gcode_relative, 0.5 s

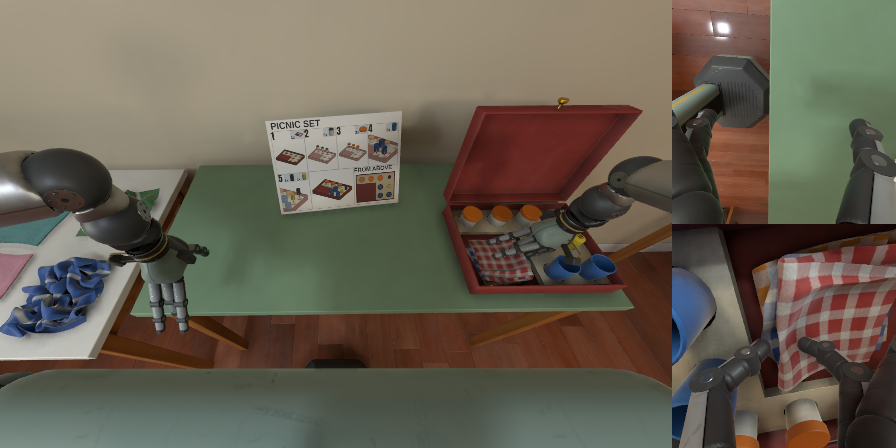R 468 -551 44, 1 12 -99, 2 99 12, 26, tips 0 -23 145, 23 103 129, 0 21 146, -23 101 131. L 337 322 153, -1 1 -100, 100 0 -1, 126, tips 0 76 144, 23 -103 129, 0 -74 146, -23 -103 129. Base. Head 0 54. Camera 127 -1 670, 58 0 -81, 0 -100 0

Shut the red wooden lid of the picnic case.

T1 G91 G1 X-0.4 Y0.4 Z13.2 A-1.0 B0.1 C0.0 S26.6
T1 M100 (ring) 0.0 0.6 -1.4
